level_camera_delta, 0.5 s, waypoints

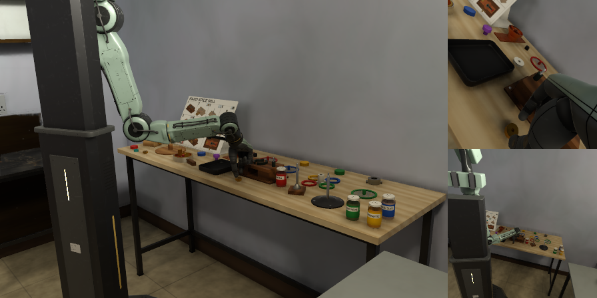R 46 528 1655, 0 100 0, 45 0 89, 16, tips 20 31 148, 21 79 149, 8 52 89, -14 49 79. Base. Camera 1391, -1 25 97, 100 3 0

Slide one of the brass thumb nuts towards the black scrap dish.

R498522501500500500504t500498501i499504500m500500501r500500501
